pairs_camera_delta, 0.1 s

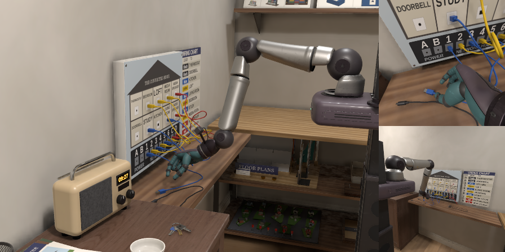R -65 184 1628, -53 80 -27, -65 -18 73, 14, tips 15 26 124, 15 67 125, 6 43 74, -10 40 66, -21 39 59. Base. Camera 624, 1 -97 -24

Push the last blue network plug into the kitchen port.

position x=-6 y=+4 z=-5 rotation rx=+0.0 ry=+0.0 rz=+0.0 grip=+1 thumb thumb_x=+0 thumb_y=+1 thumb_z=+0 index index_x=+0 index_y=+0 index_z=+0 middle middle_x=+0 middle_y=+0 middle_z=+0 ring ring_x=+0 ring_y=+0 ring_z=-1 little little_x=+0 little_y=+0 little_z=+0
